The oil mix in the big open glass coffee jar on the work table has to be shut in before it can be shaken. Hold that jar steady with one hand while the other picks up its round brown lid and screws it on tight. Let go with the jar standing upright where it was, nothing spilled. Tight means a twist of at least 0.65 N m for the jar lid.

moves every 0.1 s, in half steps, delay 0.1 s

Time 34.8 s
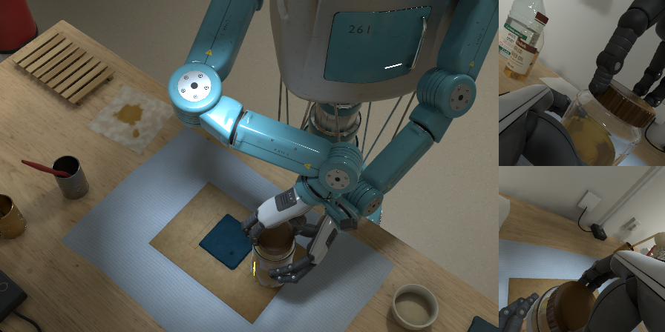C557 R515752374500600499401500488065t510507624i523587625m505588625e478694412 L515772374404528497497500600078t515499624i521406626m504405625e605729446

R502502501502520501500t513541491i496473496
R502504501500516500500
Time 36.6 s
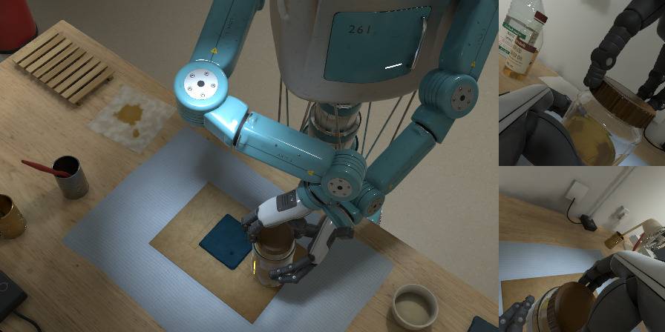C557 R515752374500600499400500499073t512503624i522591625m504591625e480692411 L515772375404528498498499600086t514503624i521401625m504401626e606729446

R500478500t502487499i500511499m500512500e498474495 L525490501
R500462500e496458492 L542480503
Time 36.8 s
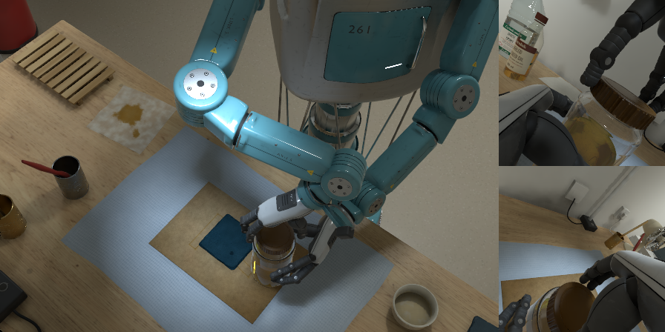C557 R515751374500600499400500499089t514496624i522599625m504600625e480692411 L516772375404528498498500600096t515511623i521396625m504395626e607730446

R500448500e496448492 L557472502
R501440503e496444494 L565468503
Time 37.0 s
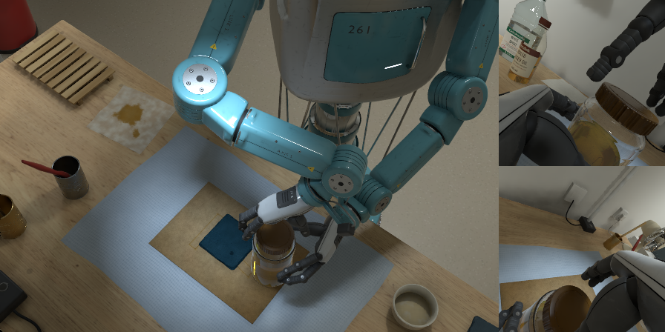C557 R515748374500600499400500499096t514488623i522605624m504606625e480687410 L520770375404528498498500600096t515512623i521395624m504394626e614732447

R500436500e498440495 L569466504
R500438500e499442497 L567468503
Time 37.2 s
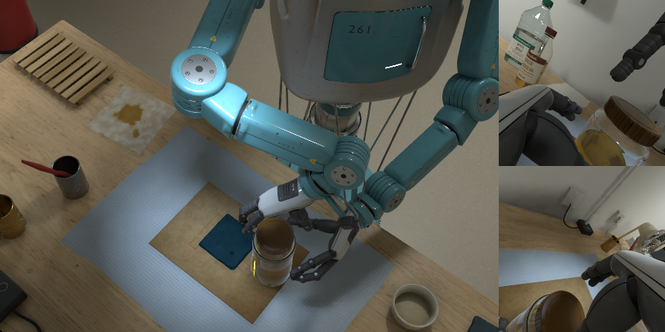C557 R515741374500600499400500499096t515488623i522605624m504606625e479681409 L527766375404528498497500600096t515513623i521395624m504394626e622734447

R500448500e500450500 L552474502
R500462500e499462502 L533480502
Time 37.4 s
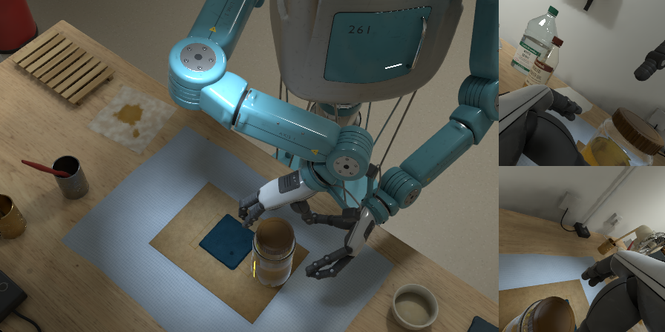C557 R515735374500600499400500499096t515487623i522605624m504606625e479675409 L534763375404528498497499600096t515513623i521395624m504394626e631734448

R500480500 L517490500
hold
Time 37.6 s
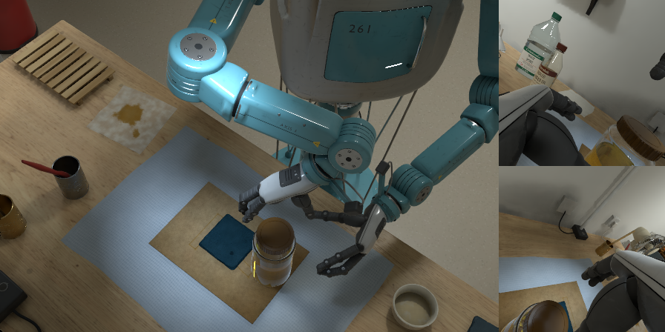C557 R515730374500600499400500499096t515487623i522605624m504606625e479671409 L538761375404528498498500600096t515513623i521395624m504394626e635733448

hold
hold
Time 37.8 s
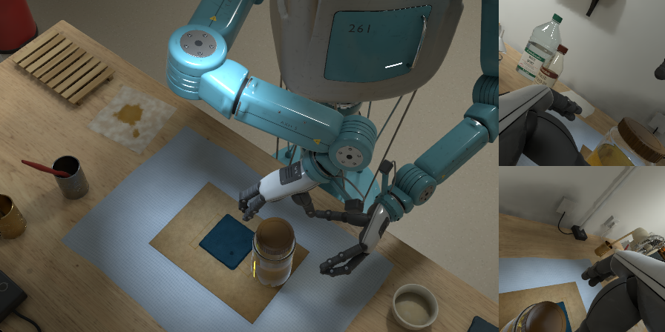C557 R515729374500600499400500499096t515487623i522605624m504606625e479670409 L539760375404528498498500600096t515513623i521395624m504394626e636733448

hold
hold
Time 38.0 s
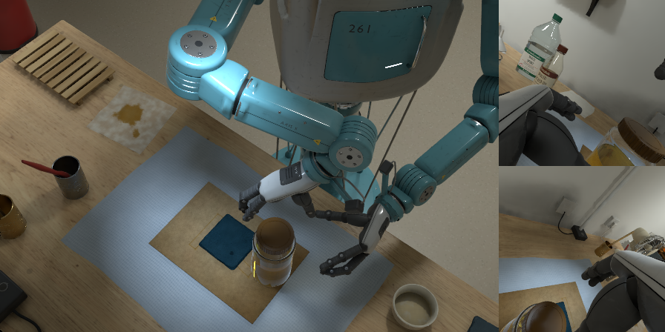C557 R515729374500600499400500499096t515487623i522605624m504606625e479670409 L539760375404528498498500600096t515513623i521395624m504394626e636733448

hold
hold
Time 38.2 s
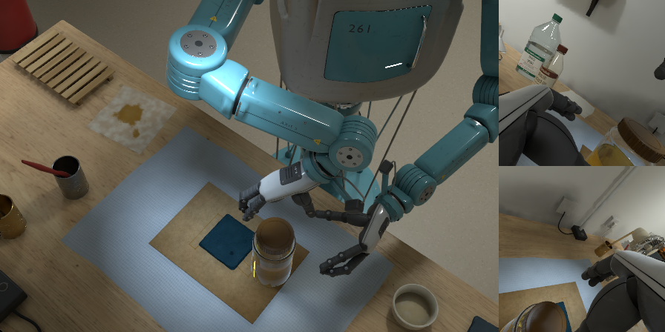C557 R515729374500600499400500499096t515487623i522605624m504606625e479670409 L539760375404528498498500600096t515513623i521395624m504394626e636733448

hold
hold
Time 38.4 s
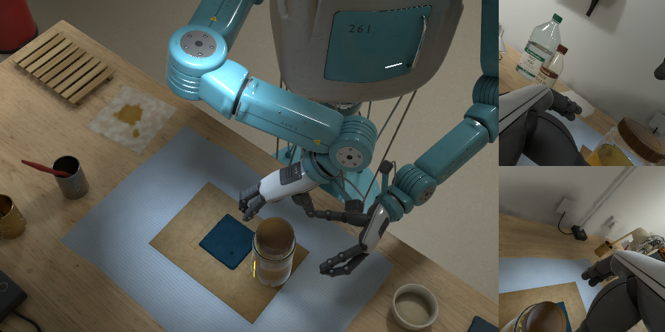C557 R515729374500600499400500499096t515487623i522605624m504606625e479670409 L539760375404528498498500600096t515513623i521395624m504394626e636733448

hold
hold
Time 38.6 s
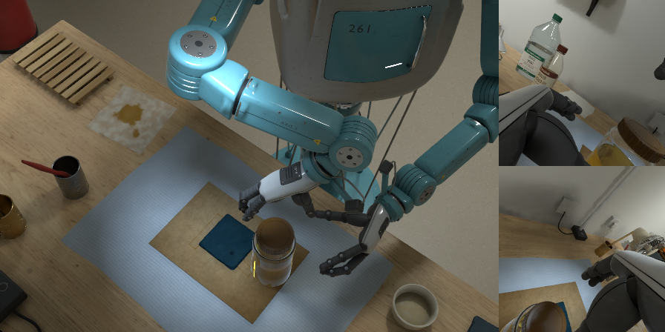C557 R515729374500600499400500499096t515487623i522605624m504606625e479670409 L539760375404528498498500600096t515513623i521395624m504394626e636733448

done
